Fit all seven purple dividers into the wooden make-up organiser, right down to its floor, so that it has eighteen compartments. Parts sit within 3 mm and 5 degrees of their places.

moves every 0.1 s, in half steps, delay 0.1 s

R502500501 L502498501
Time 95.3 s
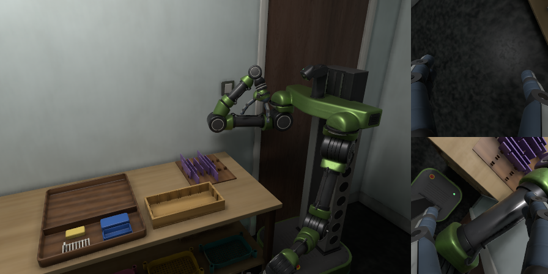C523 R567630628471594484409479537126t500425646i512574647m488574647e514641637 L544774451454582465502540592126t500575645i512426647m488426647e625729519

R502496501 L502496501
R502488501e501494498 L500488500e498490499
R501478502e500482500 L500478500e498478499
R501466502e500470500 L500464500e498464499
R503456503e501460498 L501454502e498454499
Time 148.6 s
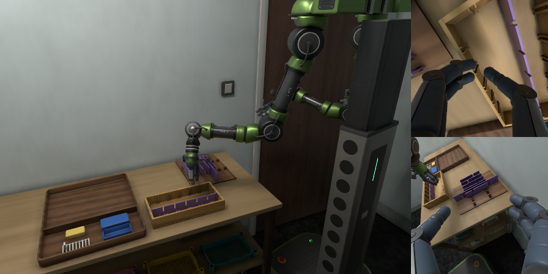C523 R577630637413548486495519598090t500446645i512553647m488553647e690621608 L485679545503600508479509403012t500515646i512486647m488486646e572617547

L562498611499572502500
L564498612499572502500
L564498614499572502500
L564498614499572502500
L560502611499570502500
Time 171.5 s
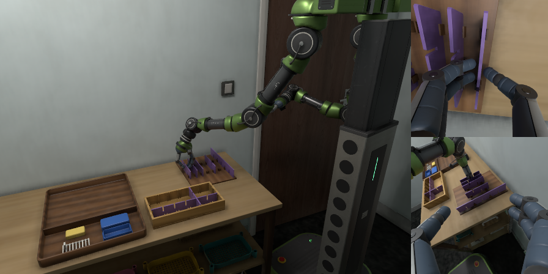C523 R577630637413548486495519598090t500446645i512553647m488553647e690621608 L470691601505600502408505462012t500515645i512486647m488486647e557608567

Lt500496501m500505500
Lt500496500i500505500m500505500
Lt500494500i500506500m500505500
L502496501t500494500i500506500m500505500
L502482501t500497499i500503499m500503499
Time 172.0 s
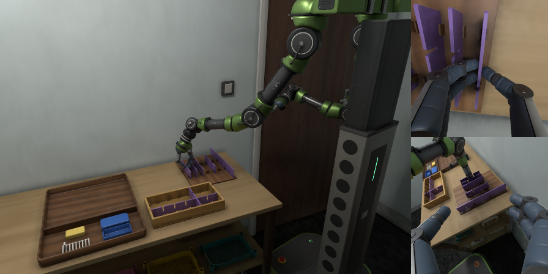C523 R577630637413548486495519598090t500446645i512553647m488553647e690621608 L470691601504600502408505462003t500511646i512491647m488491647e557608567

L502460499t500491495i500508496m500508496
L501428498t500484490i500513493m500513493
L500400492t500482489i500514492m500514492
L496394470t500482490i500515492m500514493
L488404438i500515493
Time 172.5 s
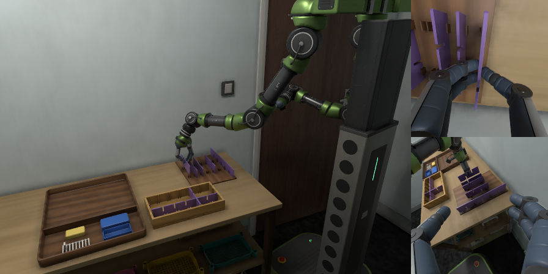C523 R577630637413548486495519598090t500446645i512553647m488553647e690621608 L470681601504600502408505462000t500509644i512493646m488493646e560610566

L480438407499500498500t500483492
L474468385
L469488373497500497500
L469496369497498497500
L470498369497498497500
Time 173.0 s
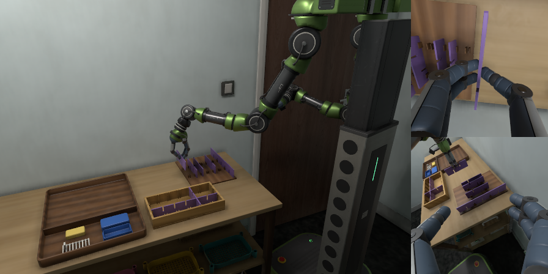C523 R577630637413548486495519598090t500446645i512553647m488553647e690621608 L465668582505600501408505462000t500509644i512493646m488493646e560612559

L472498370
L470498369499500498500
L470496369497500497500
L470496369
L470498369496498499500
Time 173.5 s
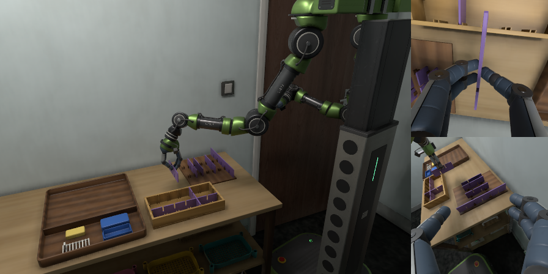C523 R577630637413548486495519598090t500446645i512553647m488553647e690621608 L458668550508600499408507461000t500509644i512493646m488493646e555610548

L470498369496498499500
L470498371
L473508376496500499500
L476522387
L483534420498500499500
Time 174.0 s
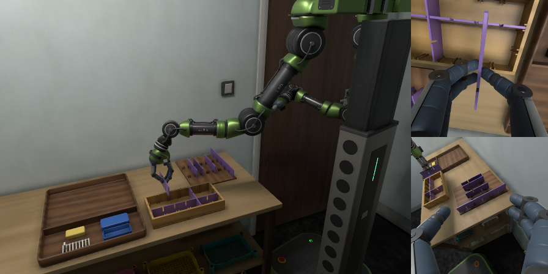C523 R577630637413548486495519598090t500446645i512553647m488553647e690621608 L451669522510599498409508460000t500509644i512493646m488493646e546605539

L492538454
L499528483
hold
hold
hold
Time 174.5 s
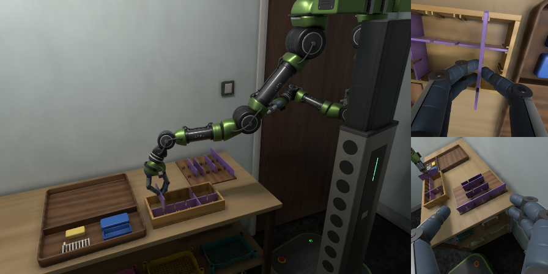C523 R577630637413548486495519598090t500446645i512553647m488553647e690621608 L449675514510599497409508460000t500509644i512493646m488493646e543602536

hold
L502498499500500500500
L505500497499500496500
L505500497500500494500
L504504499
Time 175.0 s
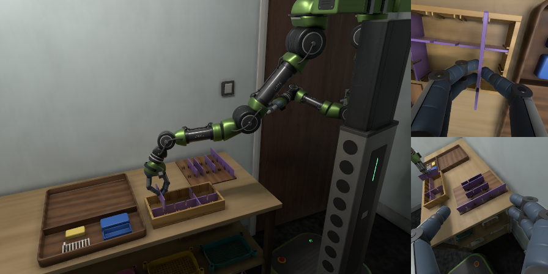C523 R577630637413548486495519598090t500446645i512553647m488553647e690621608 L449676514511599497409509460000t500509644i512493646m488493646e543602536

L504506499
L504510499
L504510499
L502512499
L501510502
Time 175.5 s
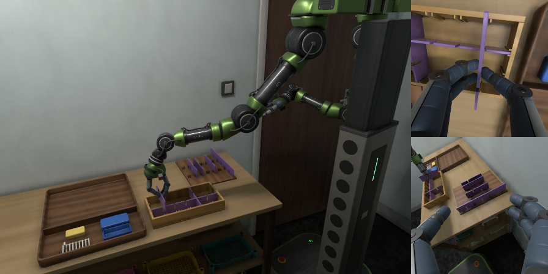C523 R577630637413548486495519598090t500446645i512553647m488553647e690621608 L449678514513599497409511460000t500509644i512493646m488493646e541601536

L501510504
L501510504502500501500
L502510501503500503500
L503510497507500504500
L503510497507500504500
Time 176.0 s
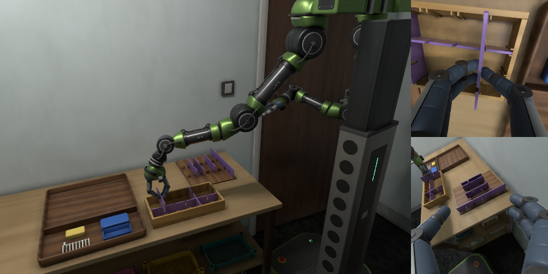C523 R577630637413548486495519598090t500446645i512553647m488553647e690621608 L449681514513599498409511460000t500509644i512493646m488493646e540600536

L504510495507500504500
L505510495507500504500
L505512495
L505512497504500501500
L504512499
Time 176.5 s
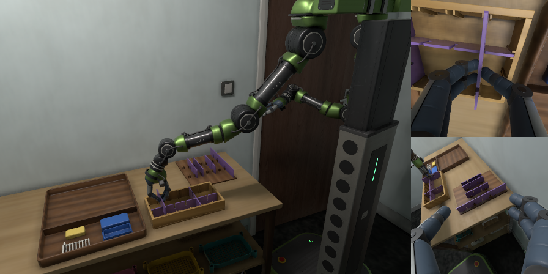C523 R577630637413548486495519598090t500446645i512553647m488553647e690621608 L449684514510599503409510461000t500509644i512493646m488493646e541600534

L502510499
L502512499
L502510499
L504512499
L502512501
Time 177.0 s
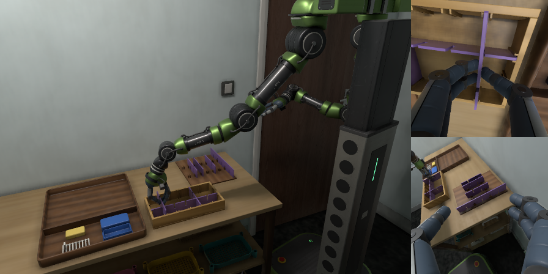C523 R577630637413548486495519598090t500446645i512553647m488553647e690621608 L449687514510599504409511461000t500509644i512493646m488493646e540599534

L504512501
L502510501
L502510499
L502510499
L504510499
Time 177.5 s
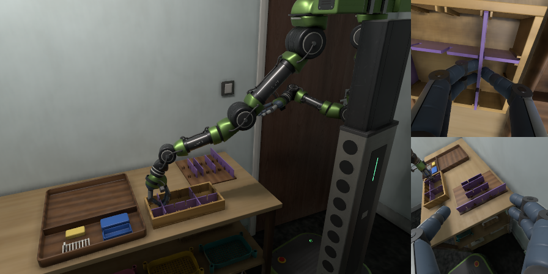C523 R577630637413548486495519598090t500446645i512553647m488553647e690621608 L449690514510599504409511461000t500509644i512493646m488493646e537597533

hold
Lt500484492i500516492
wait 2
Lt500489495i500510495m500510496
Lt500497499i500503499m500502499
L502498501t500501500i500499500m500499500
Lt500502500i500498500m500498500
Lt500503500i500497500m500497500
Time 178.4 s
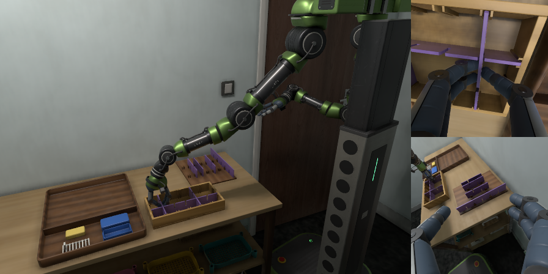C523 R577630637413548486495519598090t500446645i512553647m488553647e690621608 L449691514510599504409511461002t500510645i512491647m488491646e536596533

Lt500503500i500497500m500497500
L502498499t500503500i500497500
Li500497500m500497500
Li500497500
Lt500501500m500498500
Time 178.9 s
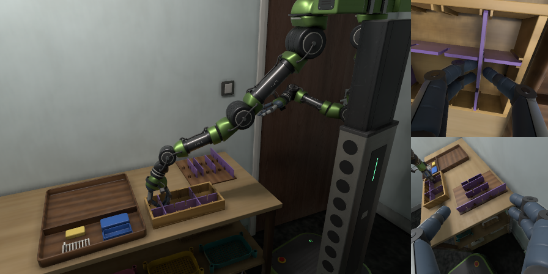C523 R577630637413548486495519598090t500446645i512553647m488553647e690621608 L449692514510599504409511461010t500514645i512487647m488487646e536596533

L502492499
L504480501t500501501
L503462503502498501500
L507438512510488503500
L512426524522474504500
L518438540532460503500
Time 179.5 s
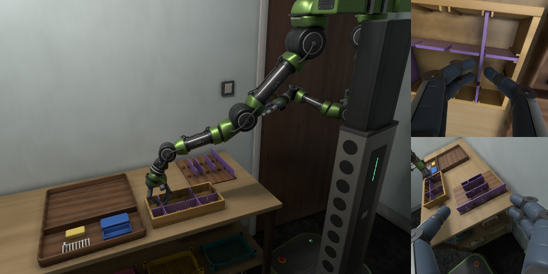C523 R577630637413548486495519598090t500446645i512553647m488553647e690621608 L449685515509599507410511458012t500515646i512486647m488486646e543601534

L520460555541450503500
L518480569546446500500
L514490577548444499500
L512494584549444495500
L510494590548444493500
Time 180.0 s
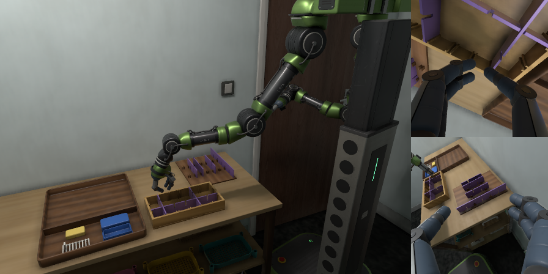C523 R577630637413548486495519598090t500446645i512553647m488553647e690621608 L452678529499592539431528433012t500515646i512486647m488486646e549606535

L510492596546444490500
L508490596547444488500
L508488590546444486500
L509488579544442483500
L510488574543442481500
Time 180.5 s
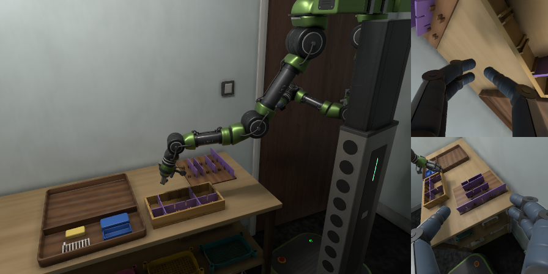C523 R577630637413548486495519598090t500446645i512553647m488553647e690621608 L453676548485576563462554425012t500515646i512486647m488486646e553609538

L513492570541442478500
L512490568538442475500
L514492566537442473500
L515492565535442470500
L518494563534444468500
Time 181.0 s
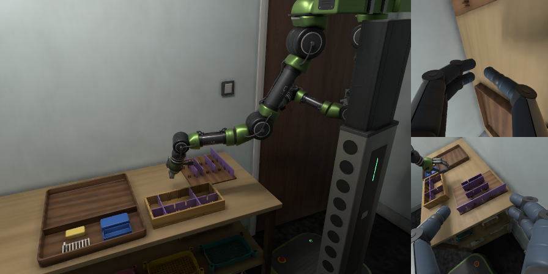C523 R577630637413548486495519598090t500446645i512553647m488553647e690621608 L455674564466560572504578437012t500515646i512486647m488486646e558612542

L518494563533444466500
L518496561530444461500
L522500560528446458500
L525500557525446457500
L528502556521448454500
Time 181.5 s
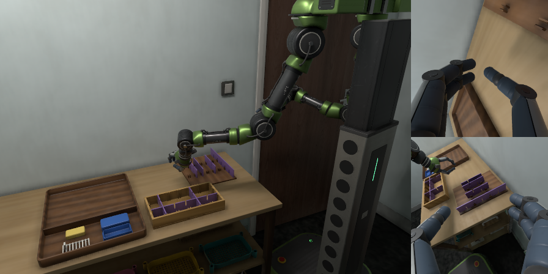C523 R577630637413548486495519598090t500446645i512553647m488553647e690621608 L458673579450555567551581471012t500515646i512486647m488486646e563614546

L532504555518448451500
L538508550515448448500
L548510545511450447500
L555510540507452446500
L558510539503454445500
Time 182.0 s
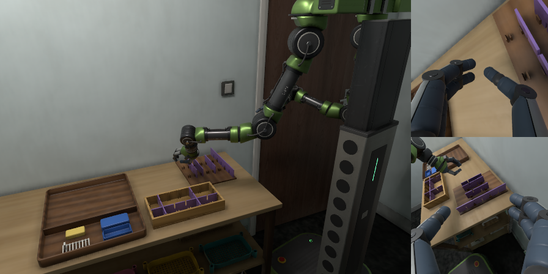C523 R577630637413548486495519598090t500446645i512553647m488553647e690621608 L466676590449568553582557506012t500515646i512486647m488486646e565615549

L556508545500456442500
L551508548496460441500
L542512551492464440500
L532518549490470445500
L521524537491480458500
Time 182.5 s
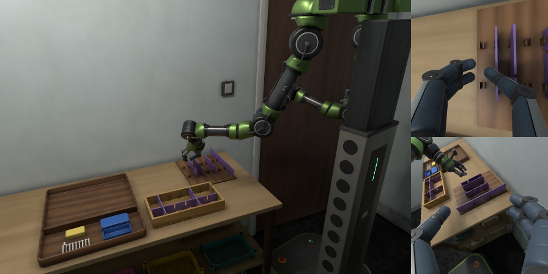C523 R578630637413548486495519598090t500446645i512553647m488553647e690621608 L477679600469587538592519533012t500515646i512486647m488486646e560612554

L512526522493488473500
L507518510496496486500
hold
L504500501501500498500
hold
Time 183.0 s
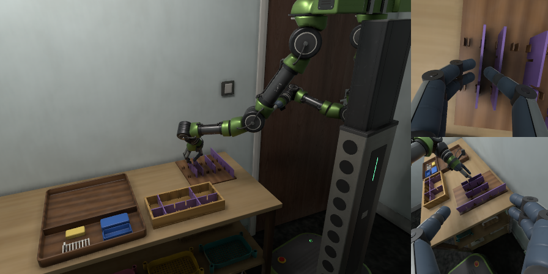C523 R577630637413548486495519598090t500446645i512553647m488553647e690621608 L479683604481593532592505539012t500515646i512486647m488486646e555609557

L502498499
hold
L500504500
L502514501
L502522501
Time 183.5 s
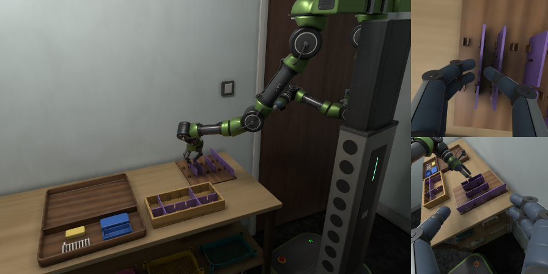C523 R577630637413548486495519598090t500446645i512553647m488553647e690621608 L479684604481593533592505539012t500515646i512486647m488486646e554609557

L502530499
L502530499501500502500
L502526499
L502516499
hold
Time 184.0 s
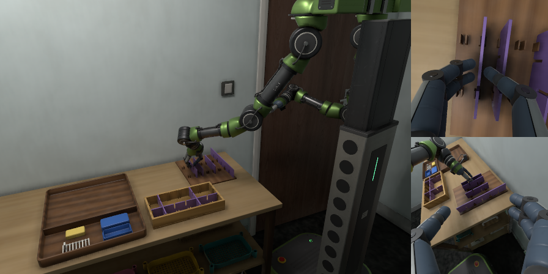C523 R577630637413548486495519598090t500446645i512553647m488553647e690621608 L479690604481592533592505539012t500515646i512486647m488486646e552608557

hold
hold
hold
Lt500498500i500502500m500501500
Lt500494500i500505500m500504500
hold
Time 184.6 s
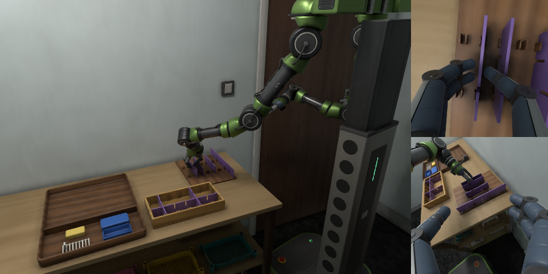C523 R577630637413548486495519598090t500446645i512553647m488553647e690621608 L479691604481592533592505539012t500515646i512486647m488486646e552608557

Lt500494500i500505500m500504500
Lt500494500i500505500m500505500
Lt500499500i500501500
Lt500497499i500502499m500501500
Lt500490495i500508496m500506497
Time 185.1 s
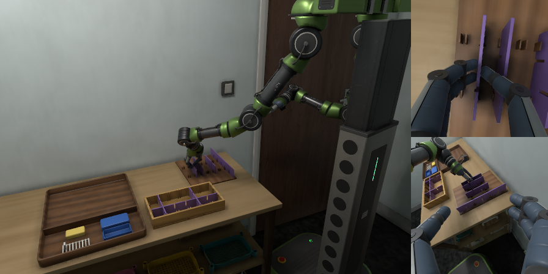C523 R577630637413548486495519598090t500446645i512553647m488553647e690621608 L479691604481592533592505539002t500510647i512490647m488491647e552608557

Lt500483491i500513494m500511495
Lt500480489i500516493m500514493
hold
L502486501m500514493
L502470501
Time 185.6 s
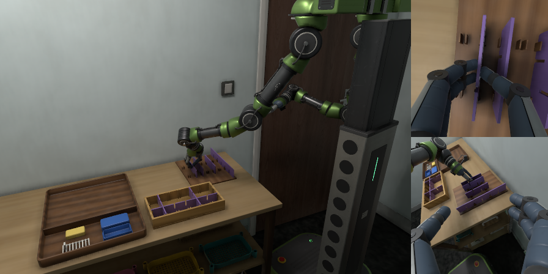C523 R577630637413548486495519598090t500446645i512553647m488553647e690621608 L479691604481592533592505539000t500507645i512491647m488491646e552608557

L502438501
L502408499
L501392490501504511500
L498392477503512526500
L492414462503522540500
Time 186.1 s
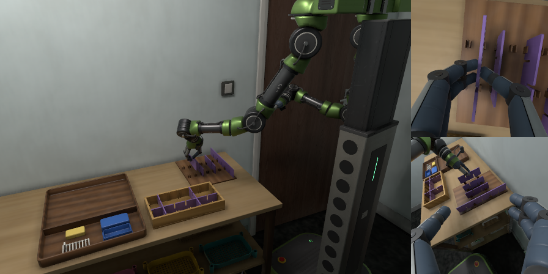C523 R577630637413548486495519598090t500446645i512553647m488553647e690621608 L479675603478592534592508538000t500507645i512491647m488491646e559612555

L484444454502532552500
L476472454499540556500
L467488455496544557500
L461494460494548552500
L458498465488552549500
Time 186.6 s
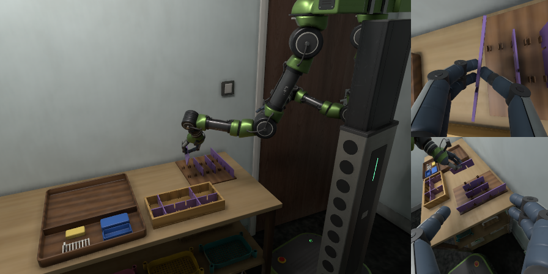C523 R578630637413548486495519598090t500446645i512553647m488553647e690621608 L474665595457580542590539517000t500507645i512491647m488491646e567615551

L462498464484554548500
L472498461481556545500
L480498455480556542500
L486498453476558539500
L489500449473558536500
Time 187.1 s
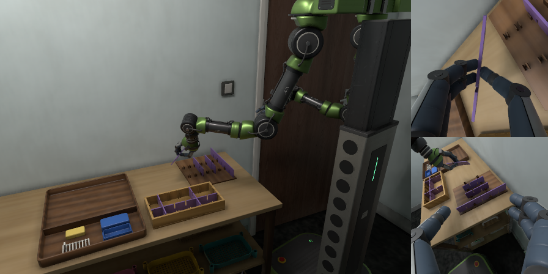C523 R577630637413548486495519598090t500446645i512553647m488553647e690621608 L465665586451568555567570474000t500507645i512491647m488492646e567615549

L491500450472558534500
L492500448469558529500
L494498446468560526500
L497498445464560523500
L497496443463560521500
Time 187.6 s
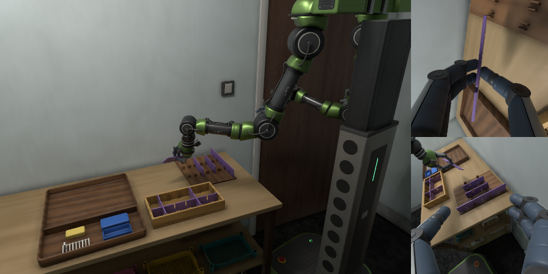C523 R577630637413548486495519598090t500446645i512553647m488553647e690621608 L463666575461570560530571436000t500507645i512491647m488492646e566615547

L497496443462560518500
L498494441460560516500
L501496438459558511500
L501496436458558509500
L502496434455558504500t500483491i500516493m500514493
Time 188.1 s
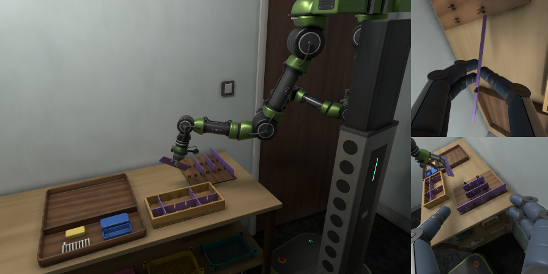C523 R577630637413548486495519598090t500446645i512553647m488553647e690621608 L462666563476581553492553416000t500507645i512491647m488492646e564614546

L500496434454558502500
L500494427453556497500
L502494420452554493500
L504496414453552489500
L501496415452552486500
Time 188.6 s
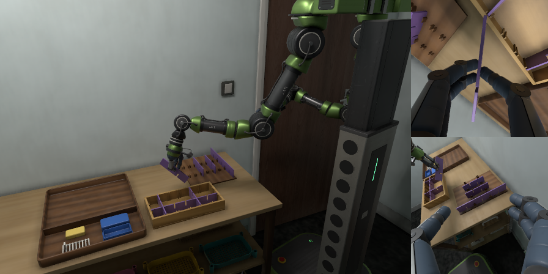C523 R577630637413548486495519598090t500446645i512553647m488553647e690621608 L463665545496596526451521415000t500507645i512492647m488492646e560612545

L498498420453552483500
L495498428452552478500
L495502436456550473500
L494506442457550469500
L493520450459548468500
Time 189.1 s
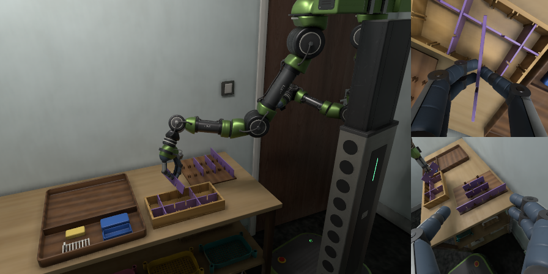C523 R577630637413548486495519598090t500446645i512553647m488553647e690621608 L462666528515598490423505436000t500507645i512492647m488492646e553609545

L494536457463544469500
L496546470472532475500
L499548483485518487500
L502536494493508496500
hold
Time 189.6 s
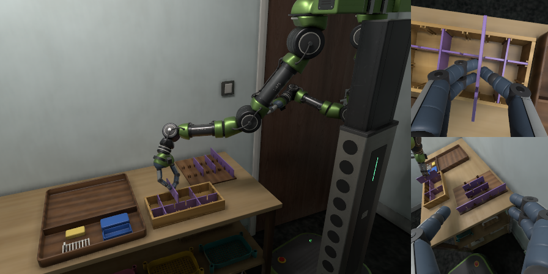C523 R577630637413548486495519598090t500446645i512553647m488553647e690621608 L460675520527589464411509456000t500507645i512492647m488492646e546605546

hold
hold
hold
hold
hold
L502500501498502499500
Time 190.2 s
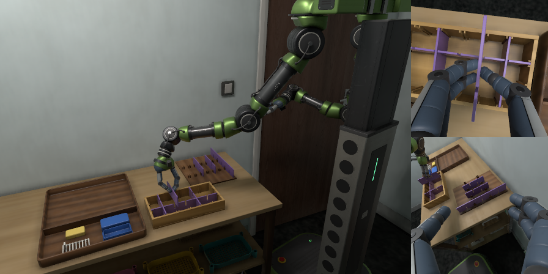C523 R577630637413548486495519598090t500446645i512553647m488553647e690621608 L460676520527589463410509456000t500507645i512492647m488492646e546605546

L500502500498504499500
L500502500
L502504499
L504506499
L504510499
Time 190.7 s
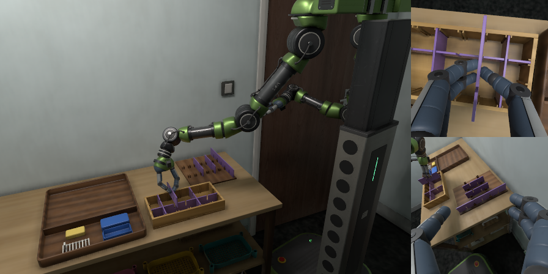C523 R577630637413548486495519598090t500446645i512553647m488553647e690621608 L460677520526589462410509458000t500507645i512492647m488492646e545604546

L502512499
L501510502
L501510504
L501508504502500501500
L502510501505500504500
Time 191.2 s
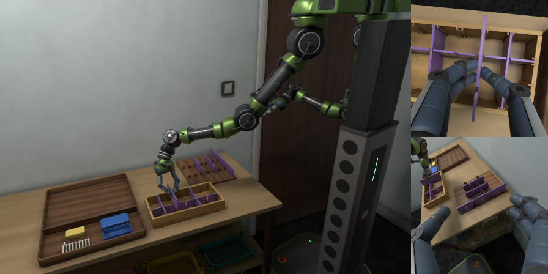C523 R577630637413548486495519598090t500446645i512553647m488553647e690621608 L460680521526589462410509458000t500507645i512492647m488492646e544603547

L503510497507500504500
L503510497507500504500
L503510497507500504500
L505512497507500504500
L505512497
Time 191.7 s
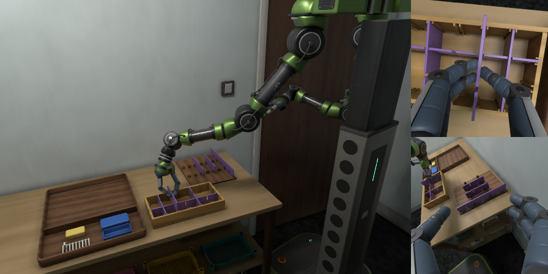C523 R577630637413548486495519598090t500446645i512553647m488553647e690621608 L460683520524591467409509458000t500507645i512492647m488492646e546604545

L503512497
L502512499502500501500
L502512499
L502512499
L502512499
